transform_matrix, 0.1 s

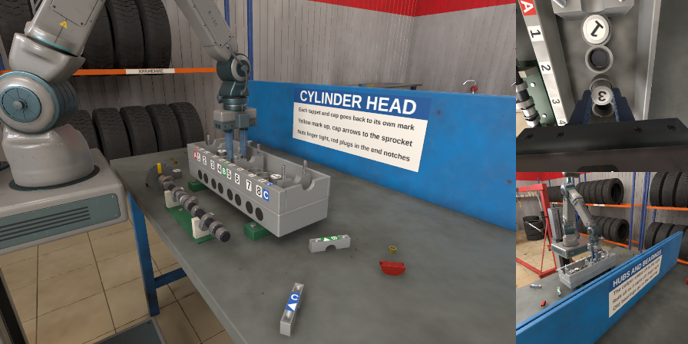R 482 -56 927, 0 0 -100, 100 1 0, 31. Base. Camera 84 -740 1156, 53 77 -34, 82 -57 -1
matrix: -0.015 1.000 0.002 0.482 1.000 0.015 0.000 -0.056 0.000 0.002 -1.000 0.927; gripper: 0.031
base: 0.000 0.000 0.000

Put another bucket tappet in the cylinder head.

matrix: -0.015 1.000 0.003 0.481 1.000 0.015 0.001 -0.056 0.001 0.003 -1.000 0.915; gripper: 0.021
